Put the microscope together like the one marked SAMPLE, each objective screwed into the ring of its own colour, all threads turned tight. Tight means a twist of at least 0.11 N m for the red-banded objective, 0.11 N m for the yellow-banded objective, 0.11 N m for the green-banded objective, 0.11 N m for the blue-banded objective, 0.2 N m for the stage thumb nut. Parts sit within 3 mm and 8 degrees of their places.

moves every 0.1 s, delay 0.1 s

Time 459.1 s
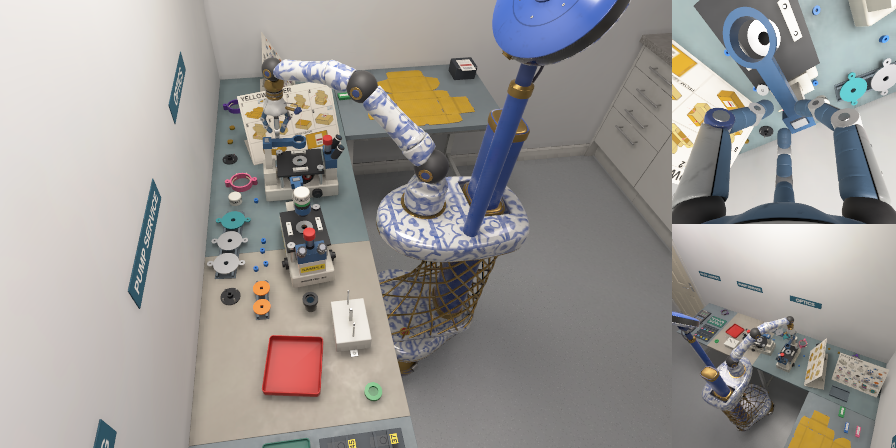C548 R444750585496600500422496438028t500480647i518510647m478513647e521683550

R481499495500499498500t500502499i497498499m502498499
R482501495500500498500t500509496i488493494m511493495
R484503494500500498500t500502500i498499500m503498500
R488504495t500505498i493496497m508495497
R493502498t500497502i504503503m497502502
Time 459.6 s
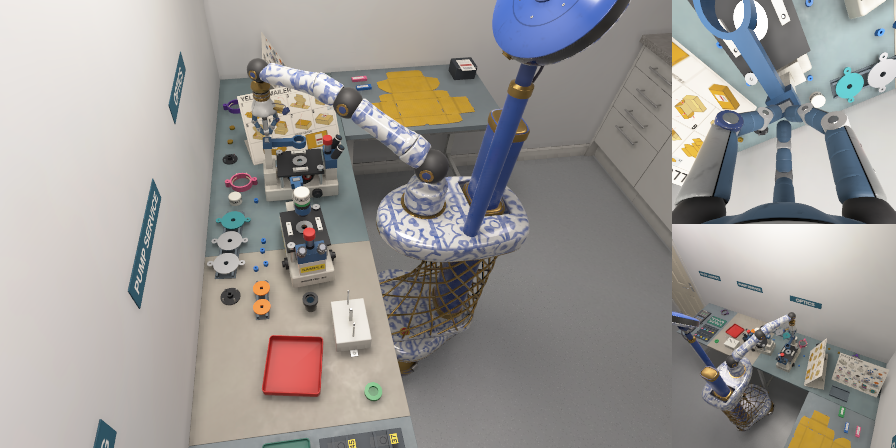C548 R435750582500600500422500437008t500488645i509505645m488507645e510698550

Rm499501502
Rt500497502
hold
R501498498t500495500i505503500m496502500
R503493492t500489500i510505500m491505500
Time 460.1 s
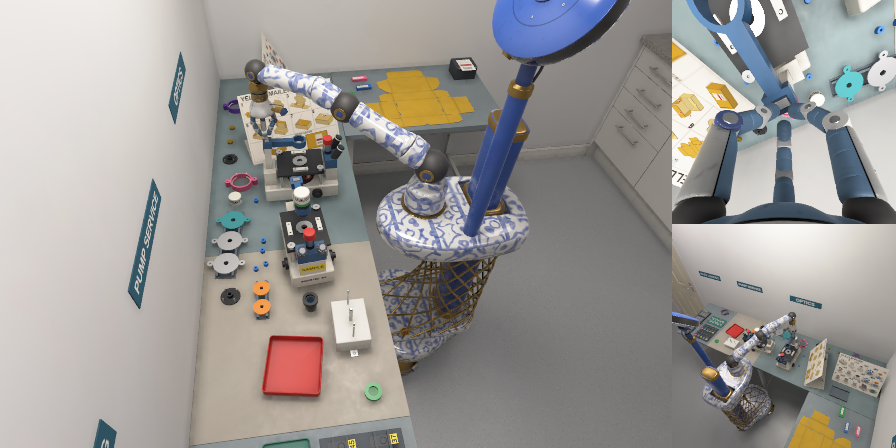C548 R434750581500600500422499437014t500485647i513508647m487508647e508701550

R506487482t500485500i514508500m487508500
R510483470t500483500i516509500m484509500
R515481459501501500500t500484500i515509500m485509500
R518480449t500489500
R520480444500501500500
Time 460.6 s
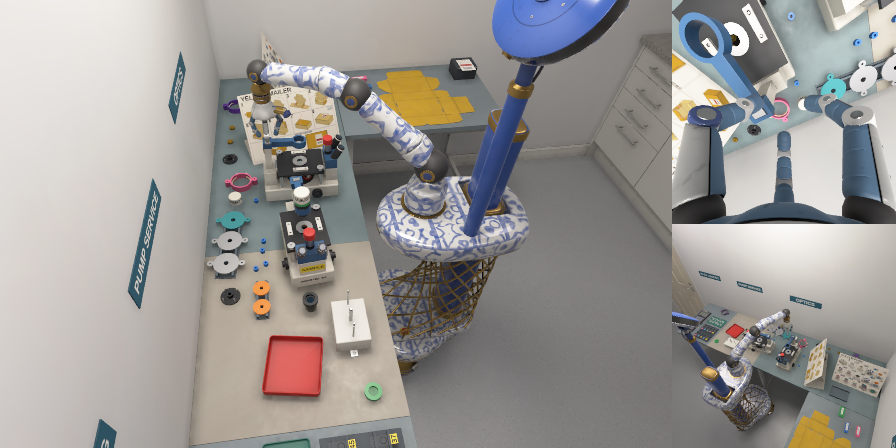C548 R440743566499600501422500438056t500463647i531518647m469518647e516686542

R520482443500501500500
R520483442500501500500
R520483440500502500500
R521484440500502500500
R520485441501502500500
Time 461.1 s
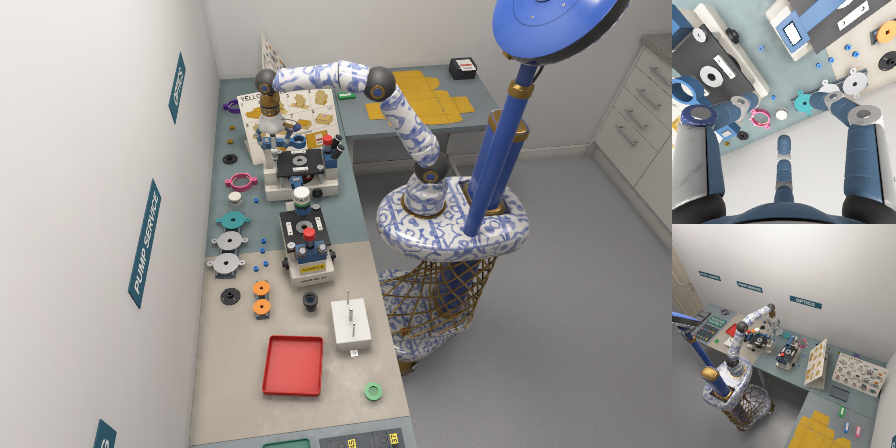C548 R452732532498600502420499440064t500460647i535520647m465520647e534666524

R520485442501502500500
R520485441500502500500
R520486441500502500500
R520488441500502500500
R520491440501502500500
